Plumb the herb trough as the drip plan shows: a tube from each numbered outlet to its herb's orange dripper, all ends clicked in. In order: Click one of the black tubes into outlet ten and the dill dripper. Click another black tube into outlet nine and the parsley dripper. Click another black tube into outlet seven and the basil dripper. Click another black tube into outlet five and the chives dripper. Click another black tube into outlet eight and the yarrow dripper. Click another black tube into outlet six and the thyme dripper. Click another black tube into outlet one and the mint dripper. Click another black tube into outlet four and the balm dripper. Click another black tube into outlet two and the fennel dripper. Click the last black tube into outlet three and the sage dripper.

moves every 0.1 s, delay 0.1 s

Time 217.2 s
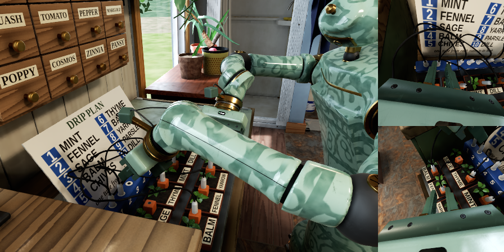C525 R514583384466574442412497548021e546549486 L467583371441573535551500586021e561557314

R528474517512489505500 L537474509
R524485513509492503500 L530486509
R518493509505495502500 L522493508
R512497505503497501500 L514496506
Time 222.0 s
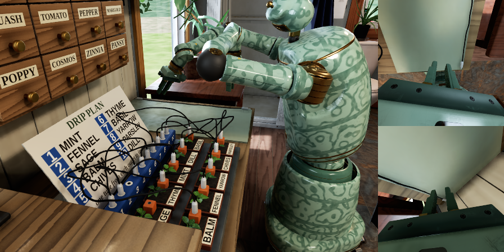C525 R466599550447584510438469428021e549536590 L546585516505600506547493588021e518541442

R464504532527476510500 L534514531487495474500
R462504532523479509500 L532517531486494471500
R461503531519483508500 L530520531486493469500
R463502526511490505500 L524524526487494470500
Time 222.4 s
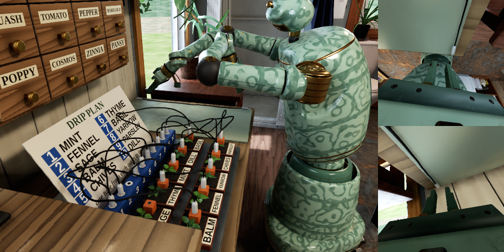C525 R450600565433572520467495406021e548540588 L560592528543589487537496593021e519551463

R468501519 L517525520488495475500
R477501511 L511522512492496484500
R487501505 L506518505496498492500
R494499501 L503511501499499497500
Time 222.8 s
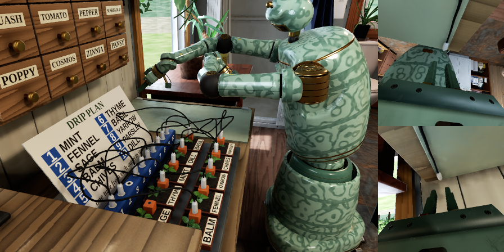C525 R438602573430569520473500404021e544550583 L567603535569569478530501595021e523567475

R497499500 L501505501
hold
hold
R501499499
hold
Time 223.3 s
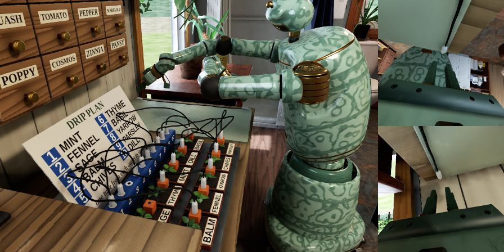C525 R437602573430569520473500404021e544550582 L567604536570568478530501596021e523568475

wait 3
L500500500
hold
L501500500
hold
hold
R501503499 L501504500
R501508499 L502509500500499500500
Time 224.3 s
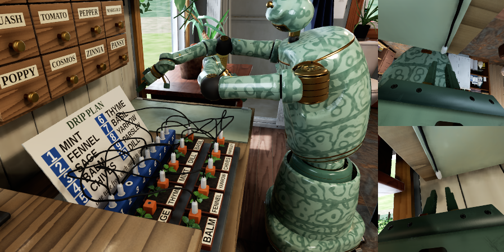C525 R437602573430568520473500404021e544551582 L567604536570568478529500596021e523569475

R501515498 L502514499
R501518498 L501518499500498500500
R501518499 L501518500
R501515500 L501516500
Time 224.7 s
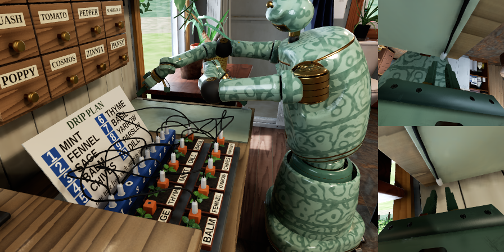C525 R437608572430568520473500404021e544554581 L567610536570568479528501596021e523572474

R501512500 L501511500
R501507499 L501508500
R501503499
hold
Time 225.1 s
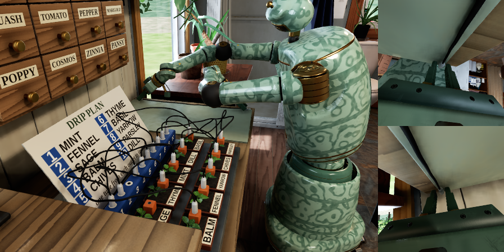C525 R437613572430568520473500404021e543557580 L567615536570568480528500596021e524575474

L500501500
hold
R500500500500500500479 L500501500500500500479
hold
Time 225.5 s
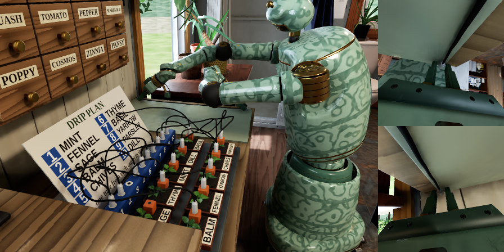C525 R437613572430568520473500404021e543557580 L567615536570568479528500596017e524575474

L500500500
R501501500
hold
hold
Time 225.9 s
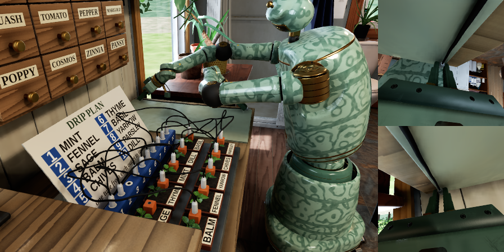C525 R437613572429568520473500404011e543557580 L567615536570568479528501596012e524575474

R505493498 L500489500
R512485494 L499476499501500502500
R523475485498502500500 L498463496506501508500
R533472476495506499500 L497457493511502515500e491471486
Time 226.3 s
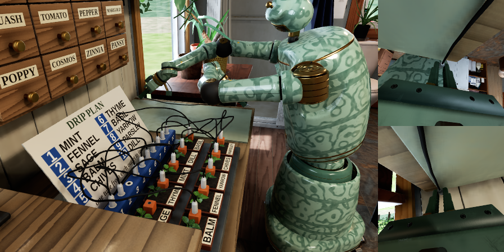C525 R440609571430568520472499404012e544553583 L567609535569570481528500596012e523572474

R536475472489515498500 L495461491513503518500e492470483
R534481472482524498500 L493469489512502518500e493472482
R530486474479528498500 L491476488511502517500e494475481
R527488475479529497500 L489479488511502516500e495478480
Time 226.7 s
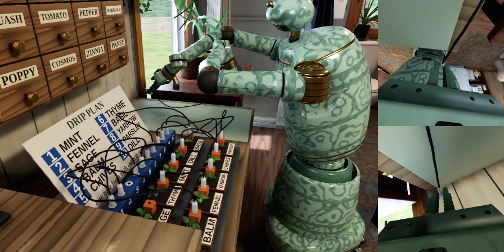C525 R454600559435573523449482416012e547540586 L564594532548587494532489594012e519560467

R525488475478529497500 L488482487510502516500
R524489475478529498500 L486484486510502515500
R523489476478529498500 L484486485510502514500
R522489477478528498500 L483487484509502514500
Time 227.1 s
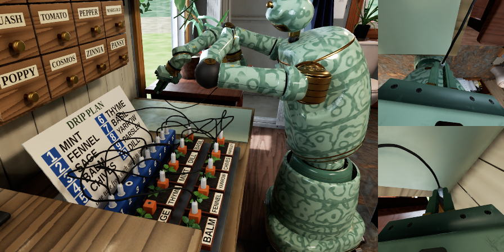C525 R465596549447582523420462453012e547536582 L558586526528596508538482591012e517551457

R520490478478528497500 L481487483509501514500
R519490479478528497500 L479487482509501514500
R517489478479528498500 L476488479509501514500
R516488479479528498500 L473489478508502513500
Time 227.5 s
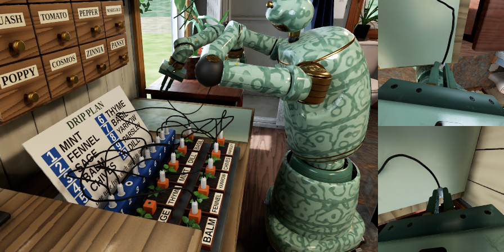C525 R473592539457589515410456502012e547534581 L549581519508597521544477587012e517546444

R515487479479528498500 L469489476508502513500
R513486480478528498500 L466490474509501513500
R511484480478528498500 L461490470509501513500
R509483481479528498500 L456490467508501513500
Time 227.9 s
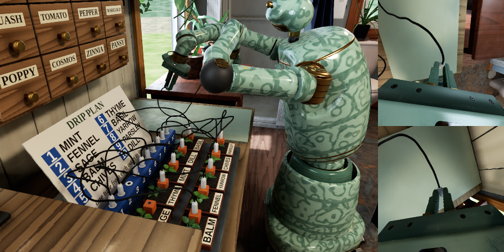C525 R479585529463593501424469557012e547535582 L532576507489593536551474582012e522545419

R506482483481526498500 L453490465507501512500
R503481485482523498500 L450490463507501511500
R499480488484520499500 L448491463506501510500
R497480491486518499500 L449492464505500508500
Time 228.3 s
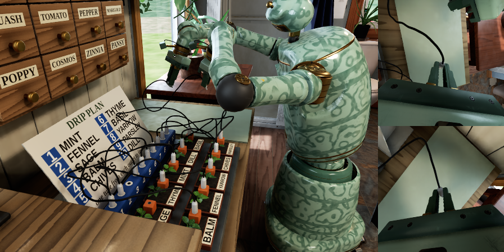C525 R480579523464593490445487583012e547535583 L513573494478587545556474578012e529549403

R495481493489514499500 L453493468504500507500
R495484495492510500500 L459494472503500505500
R495488497495507500500 L468496478502500503500
R496491499497504500500 L478497485
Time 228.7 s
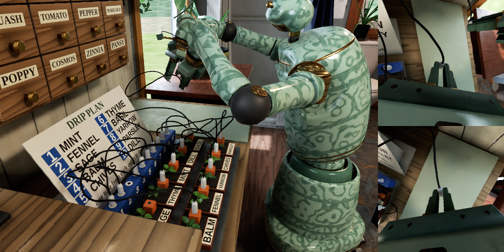C525 R478571520461591484463501593012e547534582 L493570480471582550559474576012e538553392

R499495499 L489498492
hold
R501499500
L501500501
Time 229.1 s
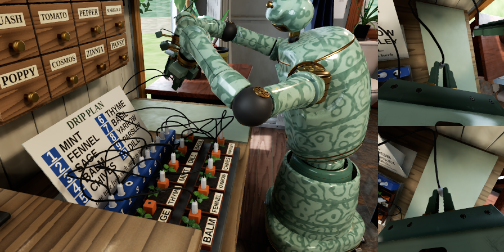C525 R477570520461591483464502593012e547534581 L490570478471581550559475576012e538553391

R500499500500501500500
hold
hold
L501499501
hold
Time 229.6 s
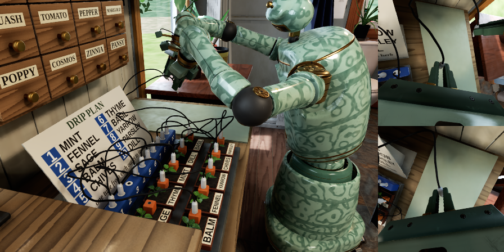C525 R477570520461591484465502594012e547534581 L490570478471581550559474576012e538553392

hold
hold
B500501500
B498507502
B496515504
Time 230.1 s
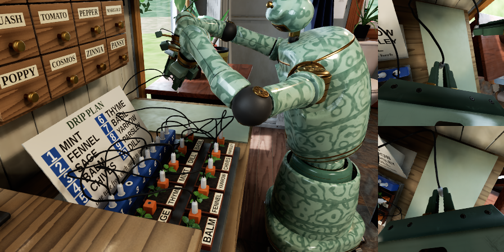C525 R477570520461591483465502594012e547534581 L490570478471582550559475576012e538553391

B495523505
B493530507
R501500500 B491537508
B490543510
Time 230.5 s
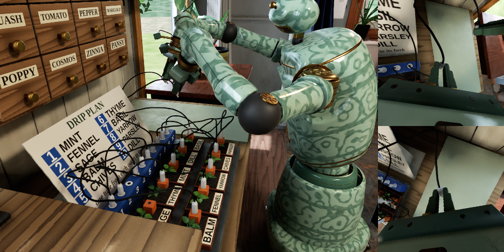C525 R477570503462591483463502593012e546534565 L490570462470582549558475578012e541553376

B489548512
B487553512
B486556513
B486558514
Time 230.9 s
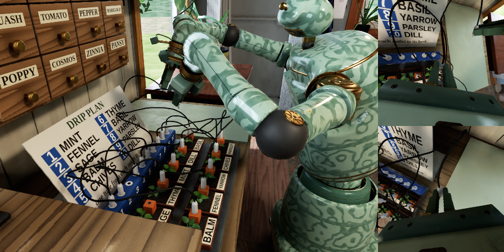C525 R477570478462591481460502592012e544534546 L492570437468582548555475579012e544553357

B486559514
B486559513
B486557513
B487555513
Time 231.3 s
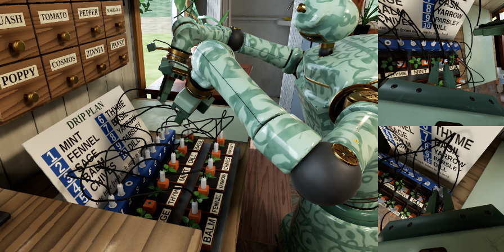C525 R479570442463591480456502590012e543534509 L496570402466581547552474582012e553553320

B488552512
B489547511
B490541510
B492534508
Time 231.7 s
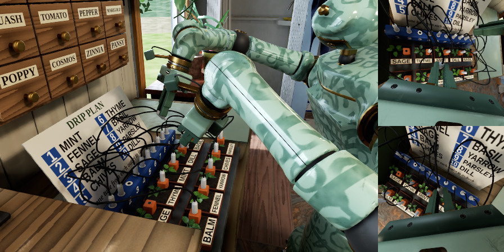C525 R482570418464591479453502588012e543534490 L499570378465581546549474583012e558553301

B494527506
B495520505
B497513503
hold
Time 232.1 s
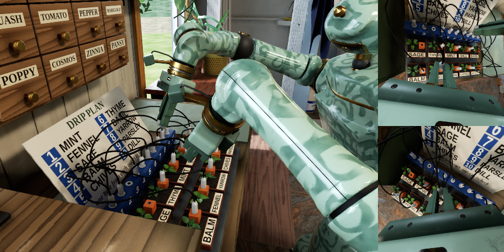C525 R483570404464591478452502588012e544534476 L502570365464581545548474584012e562553287

hold
hold
hold
hold
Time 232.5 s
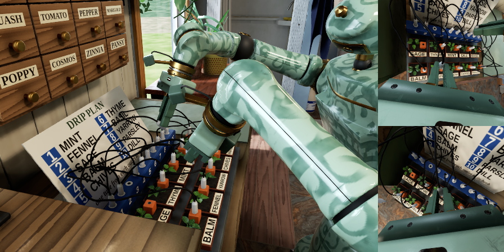C525 R483570404464591478452502588012e544534474 L502570364464581545548475584012e562553285

hold
R495503492499500502500 L493503498499500502500
R489507482498500505500 L485508495498500505500
R481514472495500511500 L475516492495499510500
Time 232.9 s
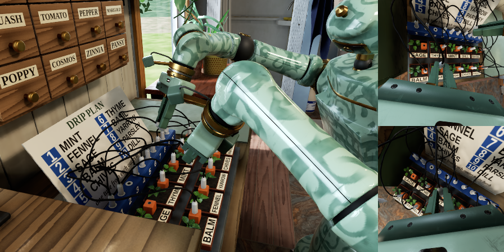C525 R481572401462589477452502588012e543535471 L499572364461581544548477584012e562554286

R477520467492500516500 L470521490492499516500
R479524470491499517500 L473526491492499517500
R484525476492499516500 L479528493493499516500
R492521485494500510500 L488523496495499510500
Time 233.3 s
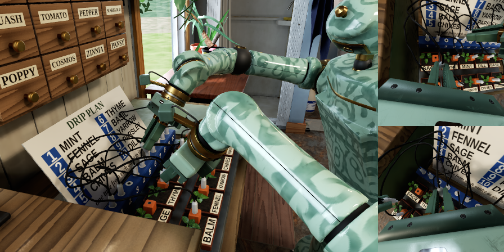C525 R472580390445578469451500587012e541543468 L488581360446576537551494586012e562558285

R498515493 L496516499498500504500
R500507498 L500508500
L501504500
R501500500
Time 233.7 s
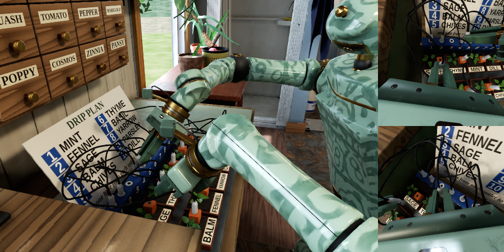C525 R471586387441573467451500587012e540550467 L486587360441573535551500586012e563561285

R501500500
hold
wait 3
L501499499
L501498499
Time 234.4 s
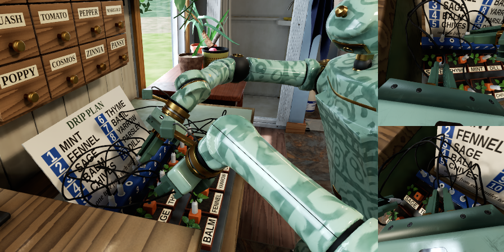C525 R471586387441573467451500587012e540550467 L486588360441573535551500586012e563561285

hold
hold
hold
R500499500499500503500 L500499500
R500498500497500505500 L499499501
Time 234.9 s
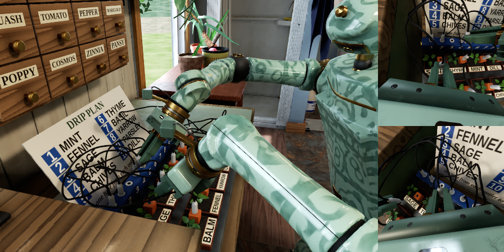C525 R471586387440573466451500587012e540550468 L486587360441573535551500586012e563561285

R500499500496501507500 L498499502
R499499500495502509500 L497500502
R497500498494502510500 L496501503
R495501496494502510500 L494502504
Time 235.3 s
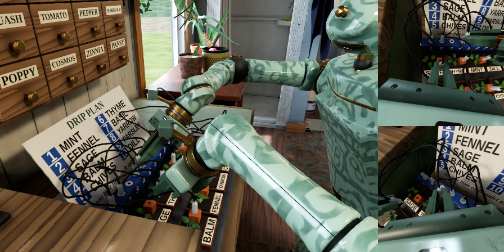C525 R470586387433565464452500588012e540552471 L485587360441573535551500586012e562561285

R493503495495502510500 L493503505
R492504495495501510500 L492504505
R491505495496501508500 L492506505
R491506495497501506500 L492507505
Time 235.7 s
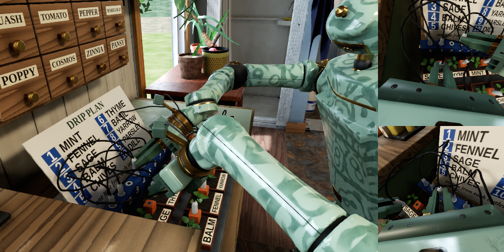C525 R467588385423551461454500589012e540560471 L481589362442573535551500586012e559563288

R492506495498501504500 L493508505
R494507496 L495508504
R497506498 L498507502
R500505499 L500506500
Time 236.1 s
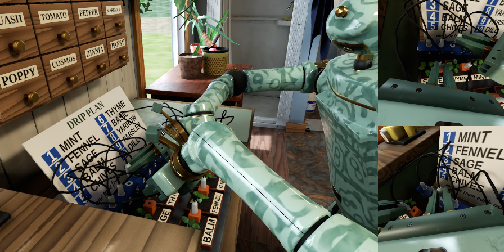C525 R463590383421546461455500590012e540563469 L479593364442573535551500586012e557564290

R501503500
hold
hold
hold
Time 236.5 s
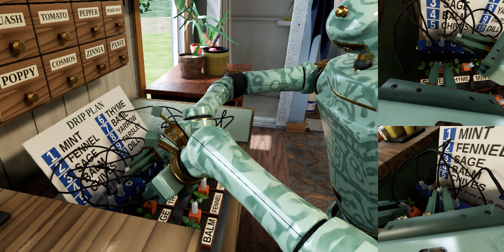C525 R463592383421546461455500590012e540564468 L479594364441573535551500586012e557565290

R500500500
R500501500 L500500501
R500503499 L500502501
R501504499 L501504501
R501505500 L501504500
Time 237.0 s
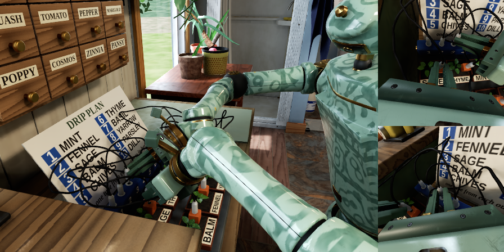C525 R463593382421546461456500590012e540564468 L478595365441573535551500586012e557565290

R501505500 L501504500
R500506500 L500505500
R500507500 L500507500
R500508500 L500508500
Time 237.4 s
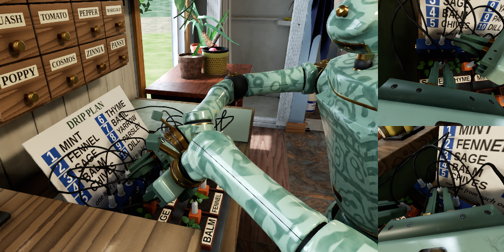C525 R463595382420546460455500589012e540566468 L479597365441573535551500586012e558566290

R500509500e500500500 L500510500
R500510500e500498499 L500510500
R500512500e500499499 L500512500
R500514500e500500499 L499514500
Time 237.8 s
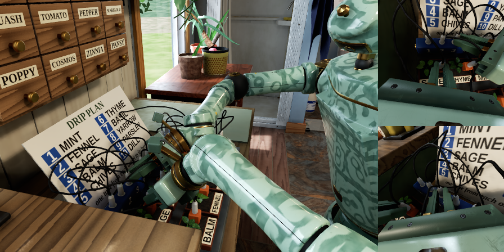C525 R463596382420544460455499589012e540566468 L479598365440572535551501586012e558567289

R500514501e499501499 L499514500
R500511501e500501499
hold
hold
